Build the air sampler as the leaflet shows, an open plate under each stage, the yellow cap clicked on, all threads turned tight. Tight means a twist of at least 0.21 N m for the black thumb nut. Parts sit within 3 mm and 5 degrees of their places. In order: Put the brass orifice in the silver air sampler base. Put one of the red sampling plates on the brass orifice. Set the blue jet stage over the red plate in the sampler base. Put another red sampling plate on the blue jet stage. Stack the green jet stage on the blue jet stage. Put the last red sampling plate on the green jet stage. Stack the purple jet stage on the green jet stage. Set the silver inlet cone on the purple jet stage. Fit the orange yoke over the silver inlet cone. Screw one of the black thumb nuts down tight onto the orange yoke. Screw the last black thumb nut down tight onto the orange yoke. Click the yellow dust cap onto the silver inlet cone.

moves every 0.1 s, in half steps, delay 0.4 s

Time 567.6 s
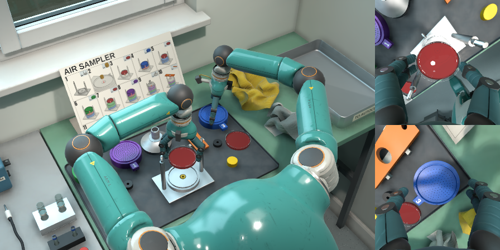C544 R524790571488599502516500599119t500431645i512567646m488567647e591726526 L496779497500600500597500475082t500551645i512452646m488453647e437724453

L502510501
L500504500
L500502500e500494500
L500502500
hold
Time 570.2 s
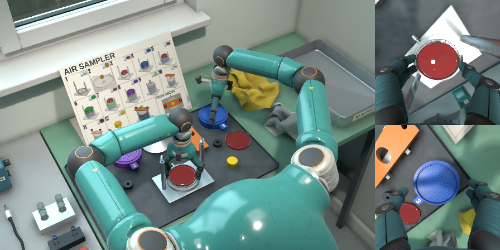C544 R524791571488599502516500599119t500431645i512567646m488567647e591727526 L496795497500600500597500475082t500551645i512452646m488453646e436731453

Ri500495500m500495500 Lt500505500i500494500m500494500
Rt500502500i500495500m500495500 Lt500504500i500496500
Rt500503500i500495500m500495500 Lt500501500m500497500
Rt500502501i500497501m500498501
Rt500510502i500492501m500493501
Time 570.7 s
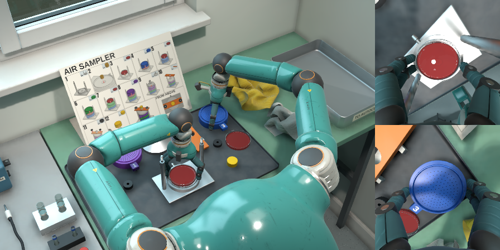C544 R524798571488599502516500599105t500438645i512559646m488560647e591730526 L496795497500600500597500475092t500556645i512447647m488447647e436731453

Rt500518502i500487501m500487501
Rt500520502i500486501m500486501
Rt500520501i500484501m500484501
Rt500520501i500484501
R500496500 L500496500
R500476500m500484501 L500480500
R500450500500502500500 L501456498
R498420499 L501428498497504501500
R496406491 L498410496496506502500t500502500i500497500m500497500
R485408466e509454493 L487408487496508502500
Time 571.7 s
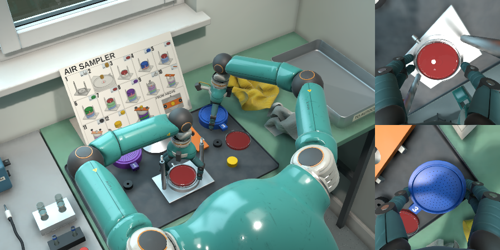C544 R524798571488599502516500599100t500440646i512557647m488557647e591729526 L496794497500600500597500475093t500556645i512446647m488446647e436730453

R477424437e509454493 L471422474499510502500
R469438419 L450460454511512502500m500499500
R464446411 L435498441523512504500
R465452407 L427528431526512504500
R465450407 L427538431521510503500
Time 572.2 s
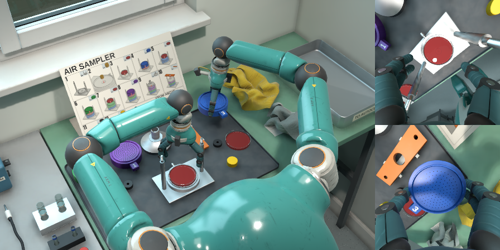C544 R522777566488599502517500599100t500440646i512557647m488557647e593719525 L494774495499600498596501470097t500557645i512444647m488444647e434718451

R466450408 L426542433512508503500
R464450409 L427542435501508503500
R465450410e473468495 L427542438486508503500e458510426
R465450410e468466495 L429542439474508505500e469504439
R465450410e463466492 L430542442466508506500
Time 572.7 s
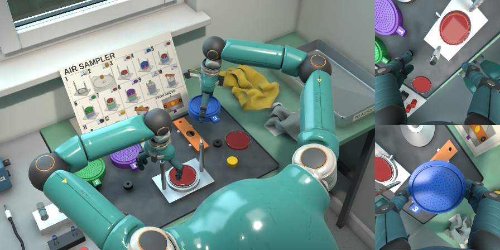C544 R512761540488599503517499599100t500440646i512557647m488557647e592712524 L474777477496598517592510461098t500558645i512443647m488443647e413721429

R465450410 L435540445465506505500
R465452410 L446538454470506503500
R466460412 L458532465480504502500
R471500424 L472526476490502501500
R478546443 L485520486
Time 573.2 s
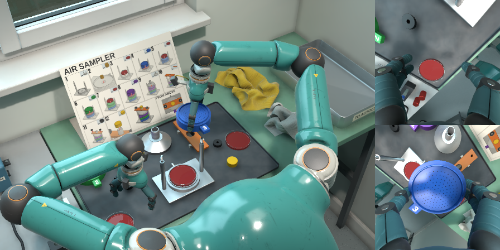C544 R504750518488599503517500599100t500440646i512557647m488557647e583703522 L457787462494600499588505454098t500558645i512443647m488443647e405724413

R490584471 L494514494
R497600489e493540512 L498510499
R501608498e501546514
R503606499e499550513 L500502500
R503598499e494550510
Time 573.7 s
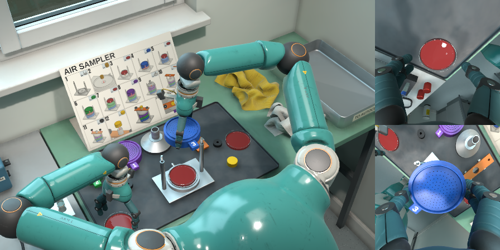C544 R496750498488599502517500599100t500440646i512557647m488557647e573703522 L449795455493599486587500451098t500558645i512443647m488443647e403726408

R500584500e493542508
R500560500e497530505
R502538501e496520502 L500502500
R500518500
R501510498
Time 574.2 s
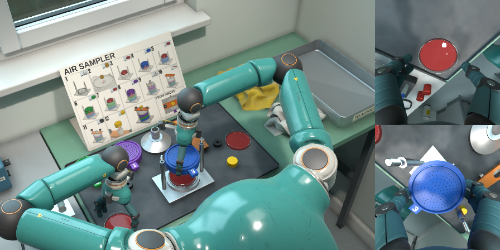C544 R496778498488599502517500599100t500440646i512557647m488557647e572715525 L449795455493599487587500451098t500558645i512443647m488443647e403727408

R500504500
hold
R500500500
hold
hold
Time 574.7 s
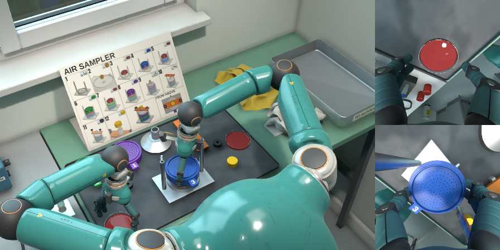C544 R496786498488599502517500599100t500440646i512557647m488557647e571719525 L449796455493599487587500451098t500558645i512443647m488443647e403727408

R502508501
R501516503499500497500
R502520501
R500516500
R501512498
R500510500
hold
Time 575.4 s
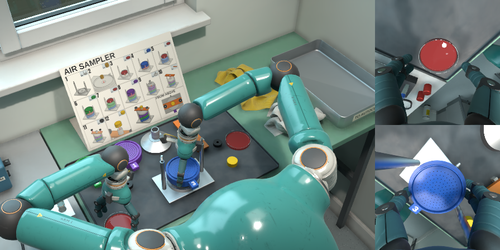C544 R496790498489599502517500599100t500440646i512557647m488557647e571721526 L449796455493599487587500451098t500558645i512443647m488443647e403727408

hold
hold
R500502500t500510501i500492501m500492501 L503512499
Rt500501500i500500501m500500501 L503522499t500495500i500504500m500504500
Rt500499500i500502500m500502500 L501524498t500494500i500505500m500505500
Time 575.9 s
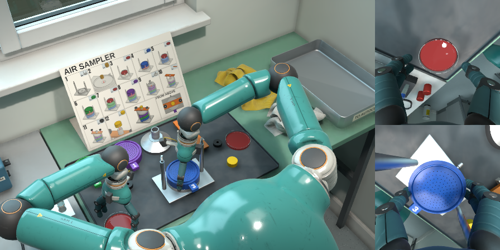C544 R496792498489599502517500599100t500440646i512557647m488557647e571722526 L449796455493599487587500451098t500558645i512443647m488443647e403727408

Rt500498500i500503500m500503500 L501522498i500505500m500505500
Rt500496500i500503500m500503500 Li500505500m500505500
Rt500495500i500506500m500505500 L502504501i500505500m500505500
Ri500505500 Lt500499500i500505500m500505500
Rt500499500 Lt500498500i500505500m500505500
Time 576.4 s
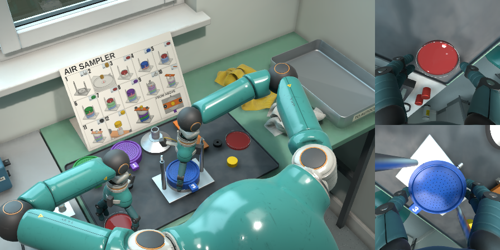C544 R496792498489599502517500599105t500438646i512559647m488560647e571722526 L449800454493599486587500451089t500553645i512447646m488447647e403730409

Lt500502500i500501500m500505500
Lt500497500i500502500m500502500
Lt500492500i500505500m500504500
Lt500487500i500508500m500506500
hold
Lt500488500i500510500m500509500
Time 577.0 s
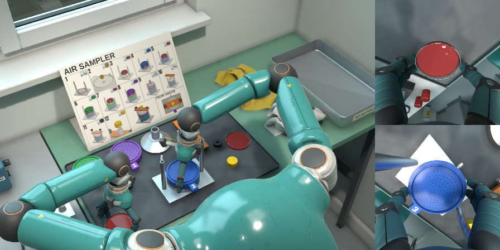C544 R496792498489599502517500599114t500434646i512565647m488565647e571722526 L449801454493599487587500451085t500553645i512451646m488452646e403730409

R500496500 L500496500
R502476501 L500476500
R502452501 L500450500
R502424501 L502422501e504452498
R502406504 L502402501
R508396510 L505390503
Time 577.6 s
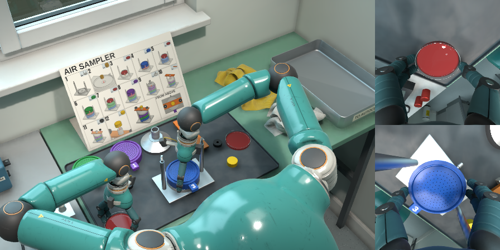C544 R497790498489599502517500599114t500434646i512565647m488565647e571721526 L449799454493599486587500451082t500551645i512452646m488453646e403729409

R516398516503500499500t500506500i500496500m500497500e523444488 L509390505
R529404529510498503500t500507500i500495500m500496500e542446488 L513390513
R545418541516496507500m500496500 L521394519
R563452554521494508500i500496500m500496500 L534402529
R575484566525494508500i500496500m500496500e550496497 L546412539e541440552
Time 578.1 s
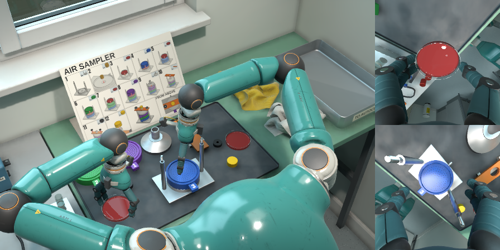C544 R499766500489599503517499599113t500435646i512565647m488564647e575709524 L450773455493599487587500451082t500551645i512452646m488453646e404716408

R579504570524492510500t500501500e611508482 L561438555e550440565
R583512572518492509500t500499500i500499500m500499500e619508473 L572462566e563444575
R583514572500492496500t500503501i500496501m500496501e593514474 L581480571e567462582
R577510574484492484500t500500501i500499500m500499500e558512481 L582478574e573472581
R573518576477490477500t500505500i500496500m500496500e534512490 L579486575500500500500
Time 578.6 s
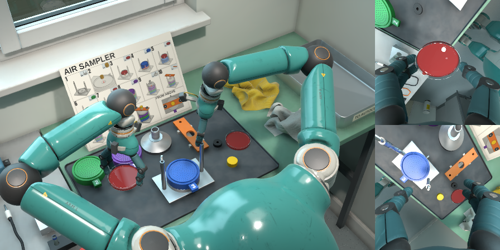C544 R517755517480595523512479597100t500441646i512558647m488558647e598704520 L462749466493599486587500451082t500551645i512452646m488453646e413701420

R571530572475490476500t500501500i500500499m500501500 L580488573
R560552559477492479500t500500499i500501499m500501499 L579506570
R548578545482494483500i500503500 L572530566
R533596531490496489500i500502500 L555562552
R519600518 L535588535
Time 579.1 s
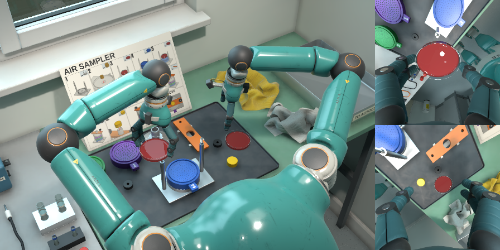C544 R536760535492599508503492600094t500444646i512554647m488555647e614708516 L482744484492599486587500451082t500551645i512452646m488453646e433695441

R509596508 L521606519
R503582502e497522505 L512608512e502552520
R500560500 L506602506e499544513
R500538500 L502590501e497542510
R500522500 L500566500
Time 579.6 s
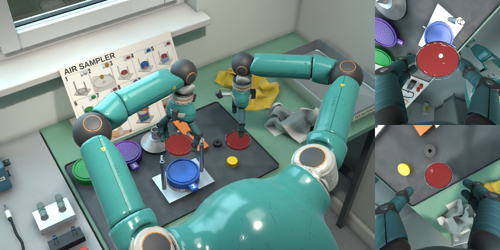C544 R544784542500600499499501600098t500442645i512557646m488557646e614717518 L495762496492599486587500451082t500551645i512452646m488453646e445705454

R500512500 L500544500
R500506500 L500524500
L500514500
L500506500
R500500500
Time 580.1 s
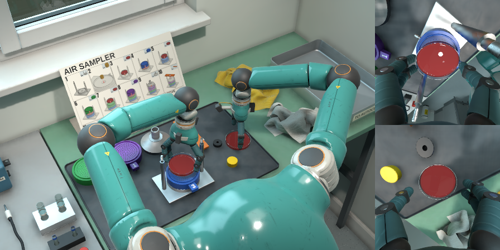C544 R544794542500600500499500600098t500442645i512557646m488557646e613719519 L496784497492599486587500451082t500551645i512452646m488453646e445715456

L500500500
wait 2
L500508500
L502516501
L502516501
L500512500
L500506500
